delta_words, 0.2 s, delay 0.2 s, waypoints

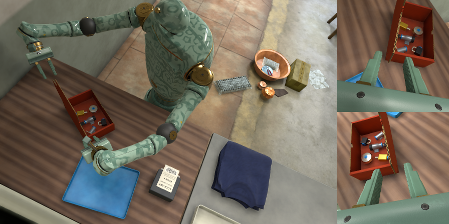R -401 1015 714, 45 64 -63, -82 0 -58, 38. L -162 1017 388, -43 65 63, 82 -2 58, 37. Base. Camera 1226, 15 86 48, 98 -18 0

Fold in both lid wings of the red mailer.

R right 17 down 26 near 25 tipaway 0 close 24 L left 17 down 26 away 26 ccw 1 close 22 B500500500
